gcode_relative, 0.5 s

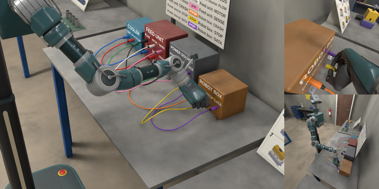R 642 -387 41, 40 6 -92, 11 -99 -1, 2, tips 19 34 106, 18 57 108, 6 46 62, -10 44 56, -22 42 51. Base. Camera -196 -1412 989, 39 73 -57, 88 -48 0

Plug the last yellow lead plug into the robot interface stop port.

G91 G1 X12.2 Y0.2 Z-0.5 A-0.7 B-1.2 C0.0 S0.0
M100 (base) -0.3 0.0 -0.1
